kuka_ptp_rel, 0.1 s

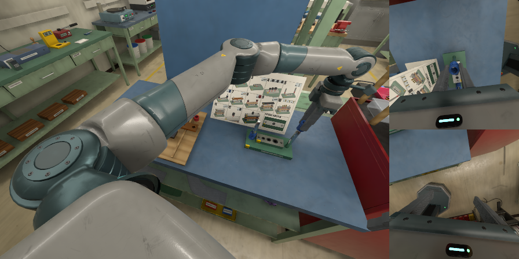R joints 68 53 -49 134 -84 115 -103, 439 -284 233, 0 0 -100, 0 -100 0, 128. L joints 93 5 -94 57 -85 88 -16, 738 -1 183, 0 0 -100, -92 -38 0, 30. Torso joints 736. Base. Head 42 48. Camera 115 51 639, 49 45 -75, 67 -74 0

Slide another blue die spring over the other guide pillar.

L: PTP_REL {A1 -0.25, A2 0.03, A3 -0.10, A4 0.00, A5 -0.15, A6 -0.23, A7 -0.03}
L: GRIP(0.0)
